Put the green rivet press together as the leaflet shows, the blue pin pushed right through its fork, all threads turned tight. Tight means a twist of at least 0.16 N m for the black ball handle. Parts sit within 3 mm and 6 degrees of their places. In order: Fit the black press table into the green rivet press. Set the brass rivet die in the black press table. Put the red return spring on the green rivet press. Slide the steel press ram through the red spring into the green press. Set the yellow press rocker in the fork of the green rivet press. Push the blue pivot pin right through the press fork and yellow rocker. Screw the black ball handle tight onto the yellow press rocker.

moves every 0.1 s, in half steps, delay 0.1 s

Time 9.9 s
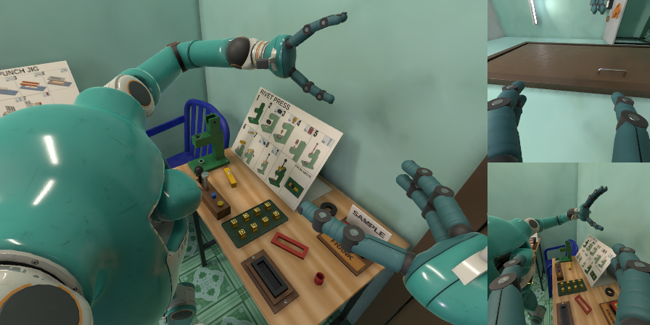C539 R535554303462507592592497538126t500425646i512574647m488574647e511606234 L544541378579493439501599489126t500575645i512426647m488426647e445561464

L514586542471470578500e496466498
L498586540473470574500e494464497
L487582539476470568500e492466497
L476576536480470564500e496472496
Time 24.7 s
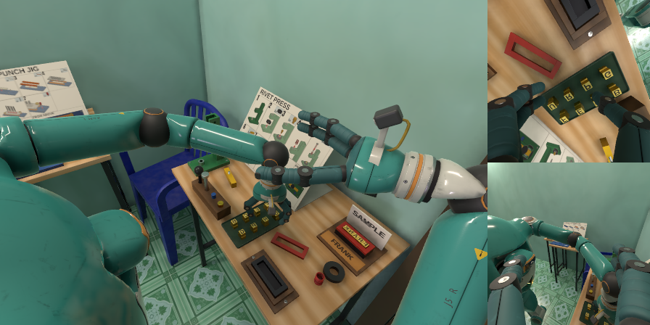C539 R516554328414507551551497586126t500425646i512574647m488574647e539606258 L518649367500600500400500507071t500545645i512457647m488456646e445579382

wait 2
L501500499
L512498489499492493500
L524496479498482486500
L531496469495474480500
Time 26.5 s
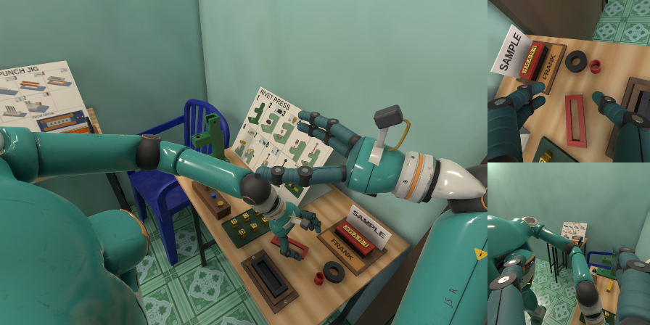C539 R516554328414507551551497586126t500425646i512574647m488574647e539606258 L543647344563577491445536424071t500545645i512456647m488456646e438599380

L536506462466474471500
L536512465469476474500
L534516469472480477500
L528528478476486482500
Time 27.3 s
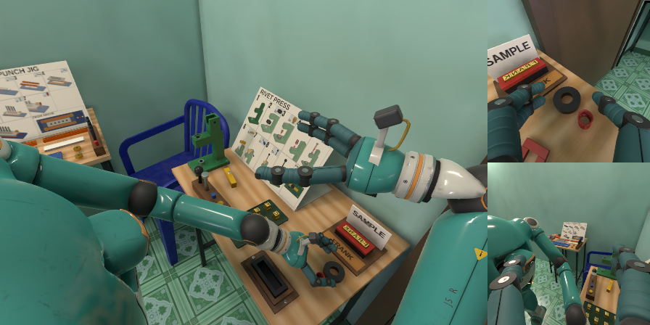C539 R516554328414507551551497586126t500425646i512574647m488574647e539606258 L556654333586551489480512403071t500545645i512456647m488456646e435619361

L503506500
L501504499
hold
hold
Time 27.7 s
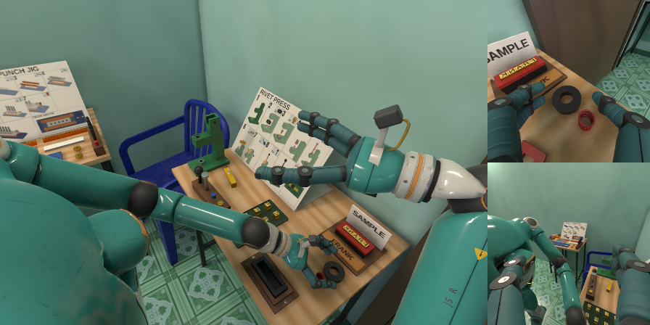C539 R516554328414507551551497586126t500425646i512574647m488574647e539606258 L557656333586550489481512403071t500545645i512456647m488456646e435619360

hold
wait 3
L510508502
L518516505497500500500
L517518504
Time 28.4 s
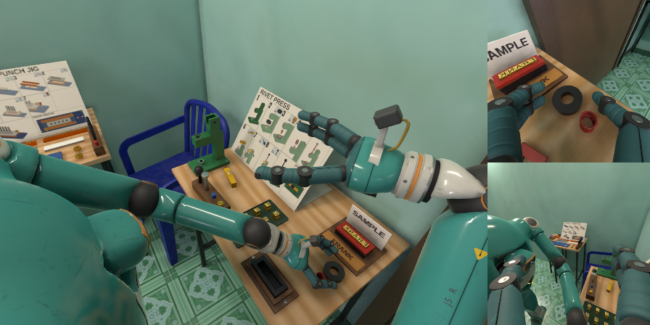C539 R516554328414507551551497586126t500425646i512574647m488574647e539606258 L558657333586550489481512403071t500545645i512456647m488456646e436619360

L513520502
L507518499
L504514499
L503508500
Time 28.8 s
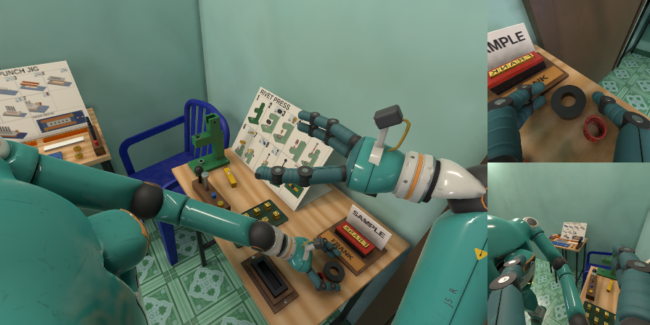C539 R516554328414507551551497586126t500425646i512574647m488574647e539606258 L561661333586550488481511402071t500545645i512456647m488456646e439617357

L503504500
hold
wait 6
L499500499t500491500i500508500m500509500
Lt500488500i500512500m500512500
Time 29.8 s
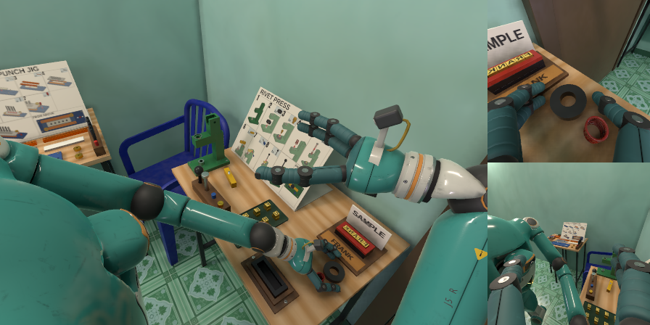C539 R516554328414507551551497586126t500425646i512574647m488574647e539606258 L561662333586550488481511402071t500545645i512456647m488456646e439617356

Lt500496500i500503500m500503500
Lt500495500i500504500m500504500
Lt500489498i500508499m500509499
Lt500482496i500514498m500514498
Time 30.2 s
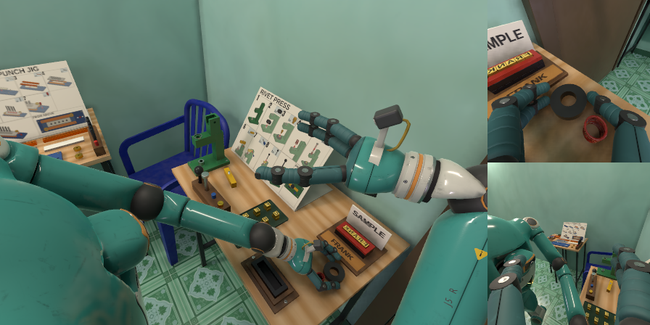C539 R516554328414507551551497586126t500425646i512574647m488574647e539606258 L561662333586550488481511402054t500535645i512464647m488464646e439617356

Lm500514498
Lt500485497i500509498m500517497
Lt500489498i500504499m500516497
L499498501t500493499i500499500m500514498
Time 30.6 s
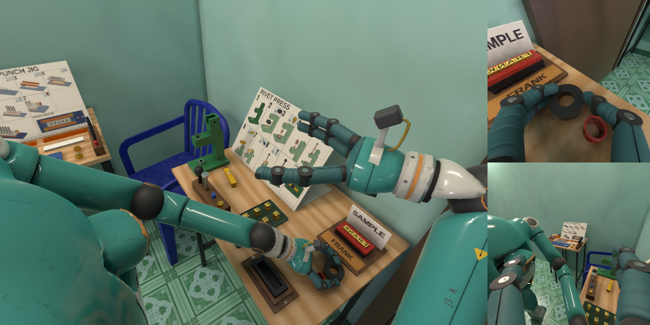C539 R516554328414507551551497586126t500425646i512574647m488574647e539606258 L561662333586550488481511402042t500530645i512478644m488463647e439617356

L499480501t500496500i500496502m500512499
L497458503t500498500i500494502m500510499
L488436508500496500500t500498500i500495501m500509499
L476422518500492500500t500498499i500496500m500507499e477504537
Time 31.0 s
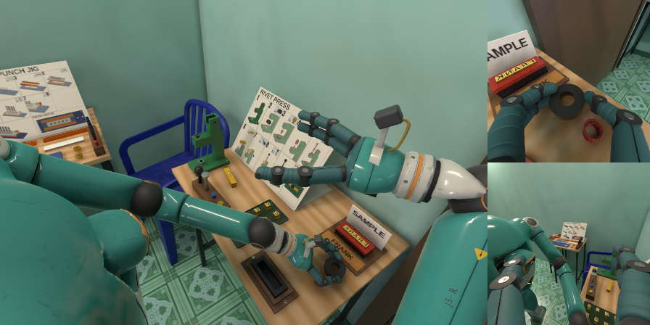C539 R516554328414507551551497586126t500425646i512574647m488574647e539606258 L560655334586550489481511402046t500532646i512474646m488464647e438617358

L463416528500490500500t500498499i500497500e469504546
L453416537500490500500e463504546
L444424545499488499500t500494499i500501500m500509499e456504544
L438434550499486499500t500490498i500504499m500512498e454504544
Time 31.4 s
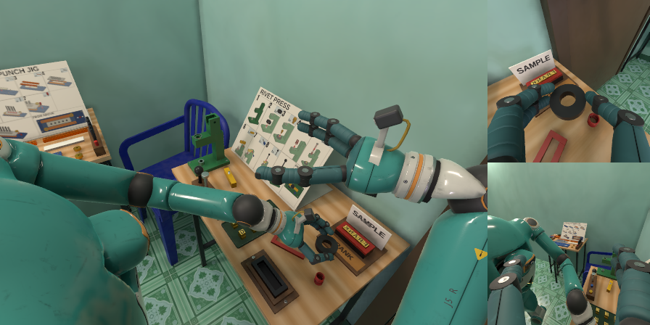C539 R516554328414507551551497586126t500425646i512574647m488574647e539606258 L551637341587550495488511401048t500533645i512471646m488465647e432618367

L432448556500486500500t500488498i500506499m500513498
L426458558501486501500t500489498i500504499
L423466561500486500500t500492499i500501500m500511498e438508539
L420478563500486500500t500495499i500498500m500510498e431506537
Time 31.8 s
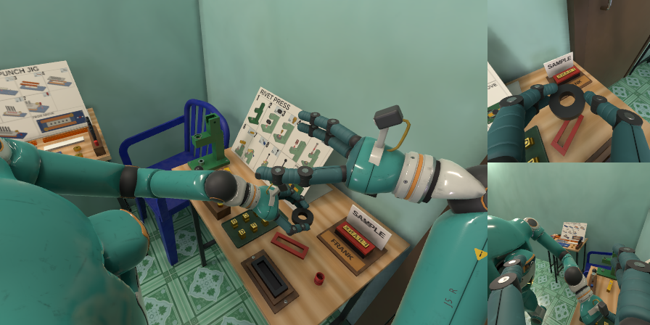C539 R516554328414507551551497586126t500425646i512574647m488574647e539606258 L536626354587549505499511401044t500531645i512476645m488465647e420620376

L420488566500486500500t500497500i500496501m500508499e427508530
L420492566500484500500t500498500i500496501m500507499e426508526
L418498565500484500500t500498500i500496501e424506523
L418500565500484500500e421504520
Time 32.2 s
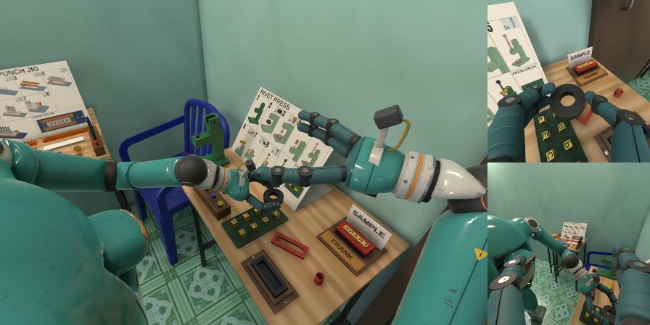C539 R516555328414507551551497586126t500425646i512574647m488574647e539606258 L518623369586550515510511401047t500533646i512472646m488465647e404621384

L420498566500484500500i500499500m500508499e420500515
L420500566500484500500t500495499i500501500m500509499e420496512
L420500566500484500500t500494499e419492511
L418502565501482501500e417488507
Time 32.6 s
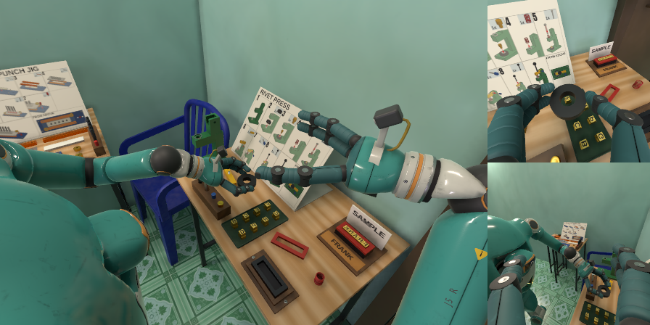C539 R516554328414507551551497586126t500425646i512574647m488574647e539606258 L500623384583549525522511403048t500533646i512471646m488465647e386621388

L418500565501482501500m500508499e418484504
L420498566500484500500t500495499m500507499e416480502
L421504565500484500500t500496499e416478500
L421504565500484500500i500499500
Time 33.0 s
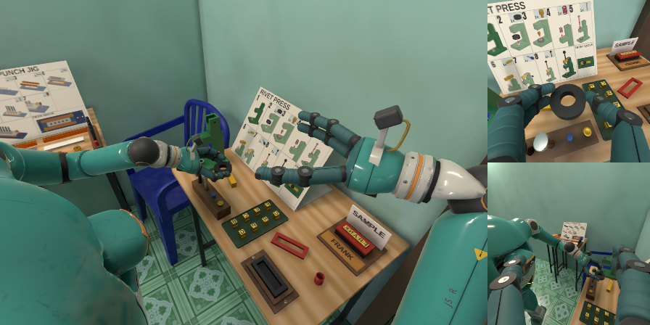C539 R516555328414507551551497586126t500425646i512574647m488574647e539606258 L481623398579550535534511407047t500533646i512472646m488465647e367618389

L421506565500486500500
L420512563500486500500
L420520563500484500500t500494499i500501500m500508498e423470480
L423528564501486501500i500502500m500509498
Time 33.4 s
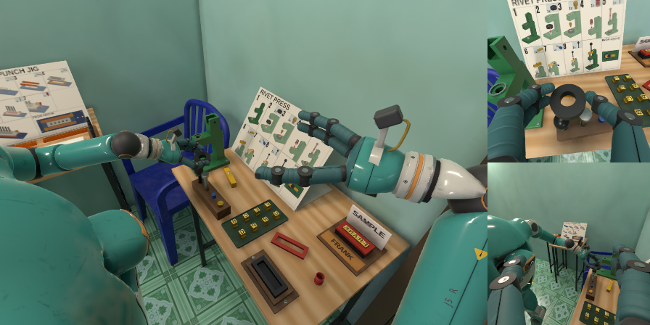C539 R516554328414507551551497586126t500425646i512574647m488574647e539606258 L463625413575550544545511411048t500533646i512471646m488465647e349612386

L427538562501488501500t500493499
L432548558500488500500
L441558550500488500500t500494499m500508499
L458566546500488500500t500495499i500499500m500507499e485518471
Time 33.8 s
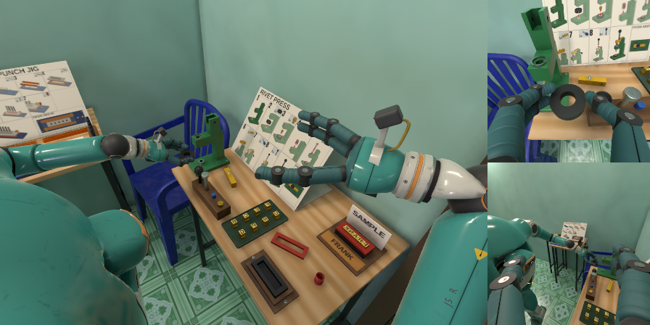C539 R516554328414507551551497586126t500425646i512574647m488574647e539606258 L447635427570550551553511416047t500533646i512473646m488465647e335607380

L490564549501490501500t500496499i500498500e516530488
L521556554501492501500t500497499m500506499e542536505
L538540549e553530517
L540526542500496500500t500495499i500501500m500508499e550520520
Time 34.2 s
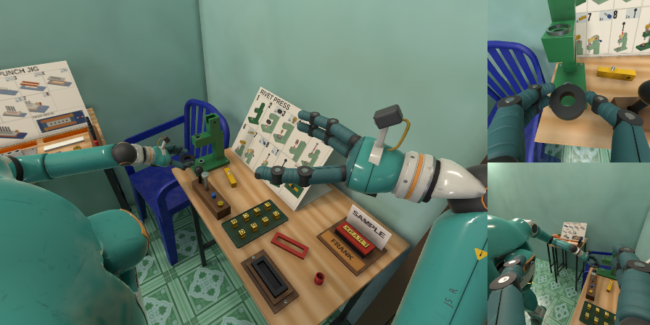C539 R516554328414507551551497586126t500425646i512574647m488574647e539606258 L447648438566550556559512420048t500533645i512471646m488465647e338613378

L531514529t500492498i500503499m500510498
L520508517t500490498i500504499m500511498
L508506509
L504502504t500492499i500501500
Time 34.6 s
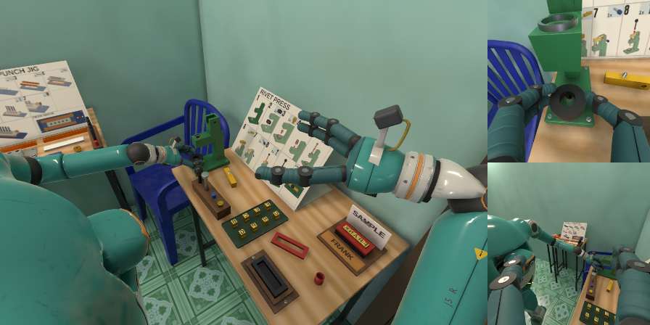C539 R516554328414507551551497586126t500425646i512574647m488574647e539606258 L453651443565550557560512421045t500532645i512474645m488465647e346616381

L501500501t500494499m500510498
Lt500495500i500498501m500509499
Lt500496500m500508499
Lt500497500i500498501
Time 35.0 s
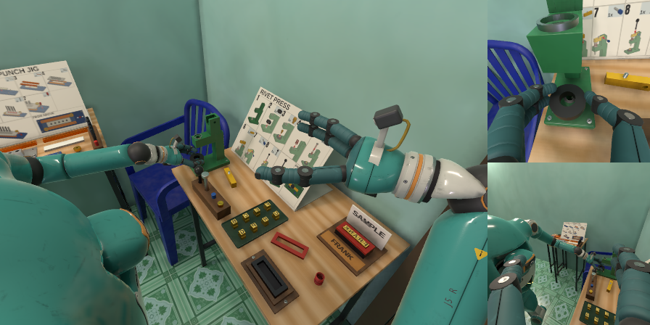C539 R516554328414507551551497586126t500425646i512574647m488574647e539606258 L453651444565550557560512421046t500532646i512474646m488465647e347616381

Li500498500m500507499
Lt500497499i500497500m500506499
Lt500498499
Lt500497499
Lt500494499i500502500m500508499
Lt500490498i500505499m500511498
L501500501t500488498i500506499m500513498
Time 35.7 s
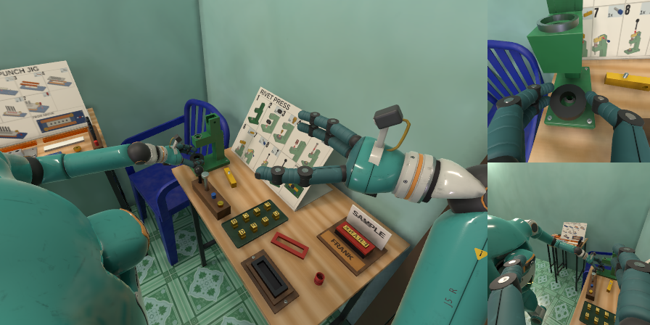C539 R516554328414507551551497586126t500425646i512574647m488574647e539606258 L453651444565550557560512421048t500533645i512471646m488465647e347616381

L511502506501500499500t500489498m500512498
L518506511t500493499i500501500m500510499
L516508509t500496499i500498500m500509498
L511508506t500498500i500496501m500508499
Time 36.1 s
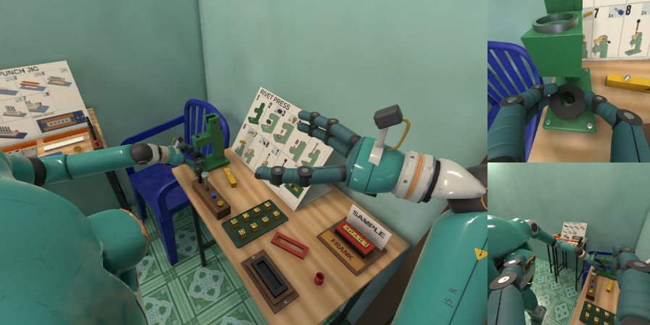C539 R516554328414507551551497586126t500425646i512574647m488574647e539606258 L456652445566550557560512421044t500531645i512476645m488465647e349617382

L507504505t500498500i500496501m500507499
L503504503t500498500i500496501m500506499
hold
hold
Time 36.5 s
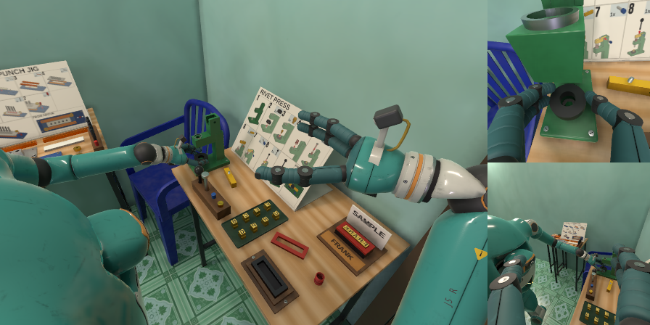C539 R516554328414507551551497586126t500425646i512574647m488574647e539606258 L457653446566549557560512421048t500533646i512472646m488465647e351618382

Lt500496499i500500499m500508499
Lt500495499i500501500
Lt500494499i500502500m500509499
Lt500493499i500502500
hold
Lt500495499m500508499
Lt500497499i500499500m500507499
Lt500498499i500498500m500506499
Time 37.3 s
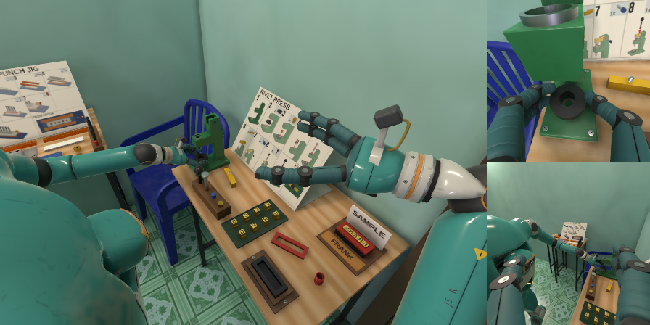C539 R516554328414507551551497586126t500425646i512574647m488574647e539606258 L457653446566550557560512421047t500533646i512472646m488465647e351618382

Li500497500
L499504499t500496500i500499500m500507499
L497508497501500501500t500493499i500502500m500509499
L500510497t500489498i500505499m500512498
L501508499t500490498m500511498
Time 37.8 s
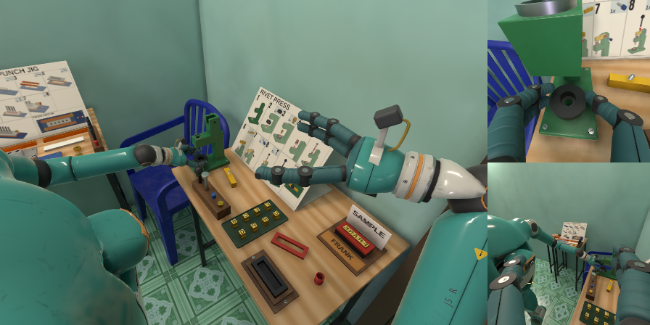C539 R516554328414507551551497586126t500425646i512574647m488574647e539606258 L457654446565550557560513421047t500533646i512472646m488465647e351618382

L500504500t500493498i500502499m500510498
Lt500496499i500499500m500508498
Lt500497500i500497501m500508499
Lt500498500i500496501m500507499
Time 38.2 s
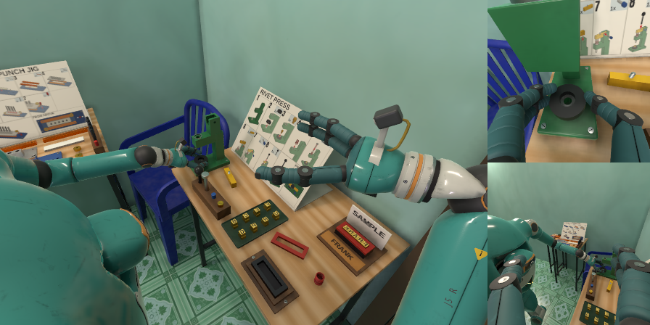C539 R516554328414507551551497586126t500425646i512574647m488574647e539606258 L457655446565550557560513421045t500532645i512474645m488465647e352619381

L500502500
L500508500t500496499i500499500
L500512500t500495499i500501500m500508499
L500512500t500494499i500502500m500509499
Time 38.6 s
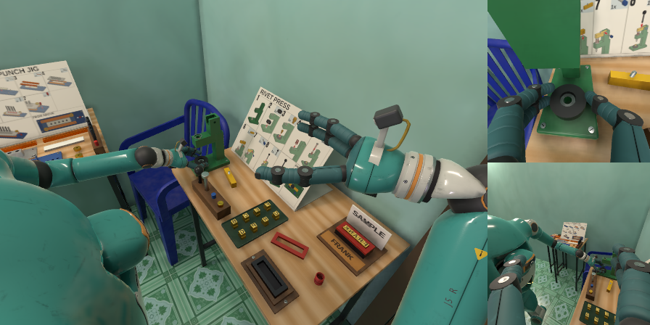C539 R516554328414507551551497586126t500425646i512574647m488574647e539606258 L457656446565550557560513421048t500533646i512471646m488465647e352619381

L500508500t500493499
L500506500t500494499
Lt500495499m500508499
Lt500497500i500499500m500507499
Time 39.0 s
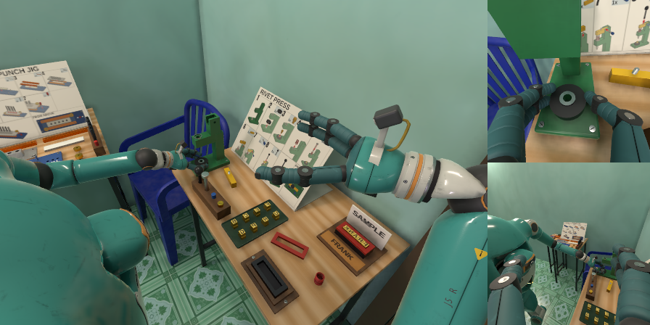C539 R516554328414507551551497586126t500425646i512574647m488574647e539606258 L457658446565550557560513421046t500532645i512473646m488465647e352620380

Lt500498500i500498500m500506499
Li500497500
Lm500505499
Lt500498499i500499500m500504499
Lt500499500i500501500m500501500
L499500499t500501500i500501500m500499500
Lt500502500i500499500m500498500
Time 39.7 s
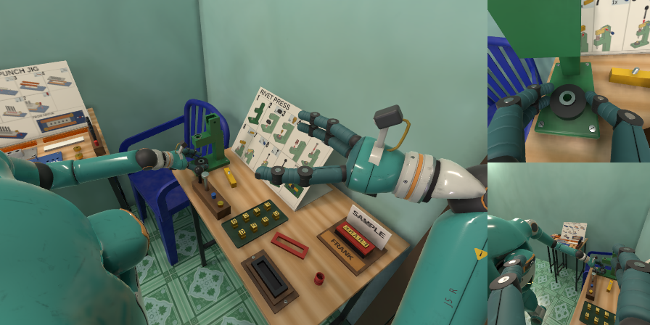C539 R516554328414507551551497586126t500425646i512574647m488574647e539606258 L457658446565550557560513421049t500533646i512471646m488465647e352620380

L497498497t500503500i500497500m500497500
L491490490t500505500i500495500m500495500
L477482480t500507500i500490500m500494500
L468478473i500491501m500497500e458484492
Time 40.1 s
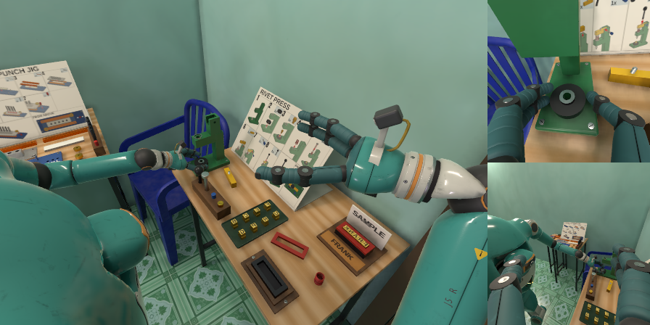C539 R516554328414507551551497586126t500425646i512574647m488574647e539606258 L456657445565550557560513421054t500536646i512469646m488462647e351620379

L464474468e455482489
L469476471
L479480479i500498500
L488492489
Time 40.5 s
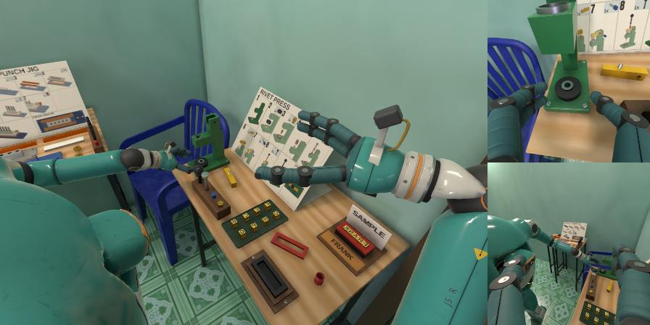C539 R516554328414507551551497586126t500425646i512574647m488574647e539606258 L449652438565550557560513421065t500542646i512460647m488459647e342617377

hold
L500498500
hold
L500500497t500496500i500504500m500504500
L492500483t500488500i500512500m500512500
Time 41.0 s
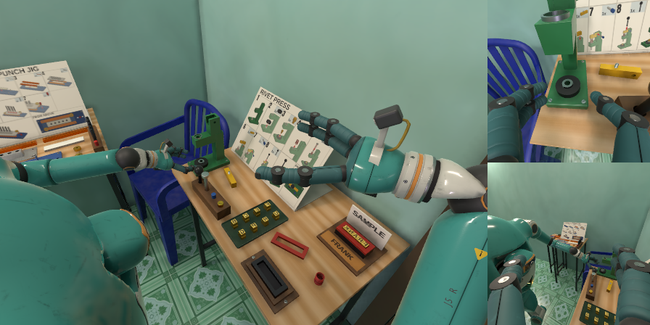C539 R516554328414507551551497586126t500425646i512574647m488574647e539606258 L447650437565550557560513421066t500542646i512459647m488459647e340616376

L485498462500498500500
L480496435503496500500t500488500i500512500m500512500
L479492414507494502500t500497499i500503499m500503499e475532433
L488490403507494502500t500491498i500507499m500507499
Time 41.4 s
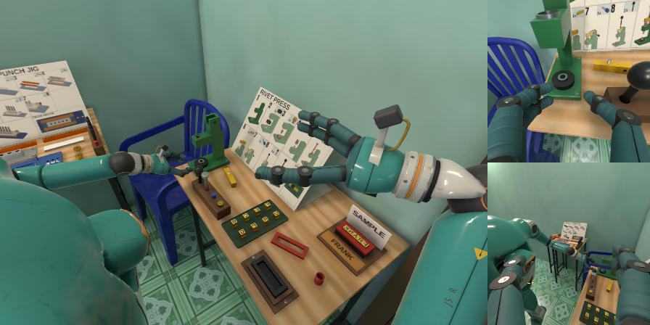C539 R516554328414507551551497586126t500425646i512574647m488574647e539606258 L444650429564549559561514422043t500530646i512470647m488470647e337619369

L504488400507492502500t500498499i500502499m500502499
L521484403507492502500t500492498i500506499m500506499
L538482407507492502500t500500501i500502500m500502500e550558433
L554480417508492503500t500496500i500503500m500503500e574558445
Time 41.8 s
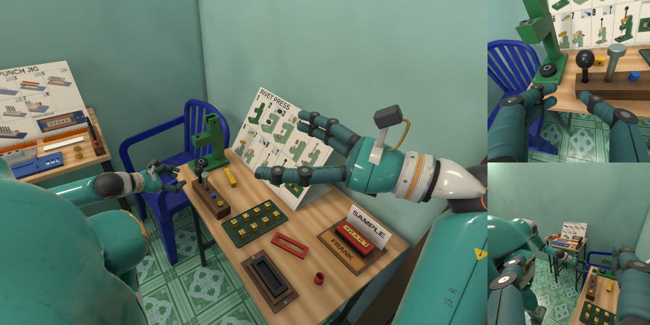C539 R516554328414507551551497586126t500425646i512574647m488574647e539606258 L444647407560547565565519426032t500524644i512475646m488475646e338630352

L568478426508490503500t500502501i500499501m500499501e593556451
L580480437507492502500t500502501e609550459
L585480445507492502500e614540465
L586482455505492503500e613530474
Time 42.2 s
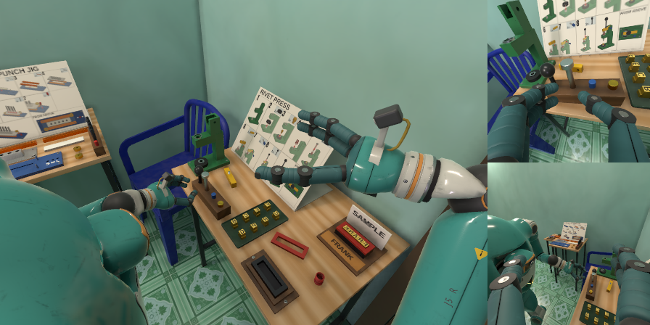C539 R516554328414507551551497586126t500425646i512574647m488574647e539606258 L458642391554544571569525432030t500523645i512476646m488476647e357642341

L584484462505494503500e603518480
L567506475
L544522490503498500500
L523526501
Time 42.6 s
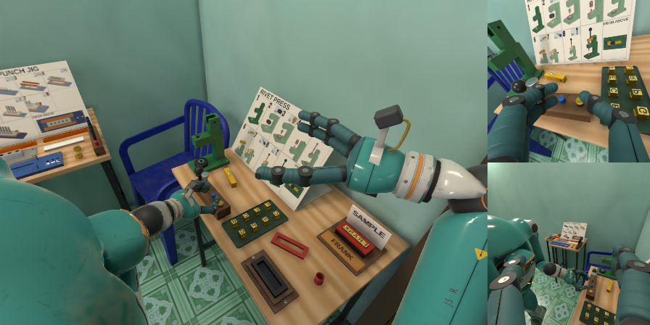C539 R516554328414507551551497586126t500425646i512574647m488574647e539606258 L476640383550543575571529436032t500525646i512476647m488476647e379646336

L510520505
L503512503
L501506501
hold
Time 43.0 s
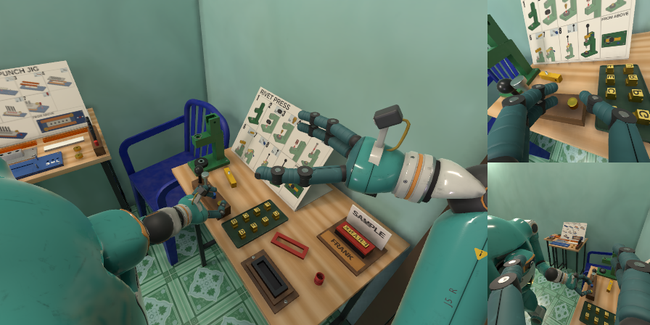C539 R516554328414507551551497586126t500425646i512574647m488574647e539606258 L479645383550542576572529437032t500525646i512476647m488476647e380646336

hold
L499500501
hold
hold
hold
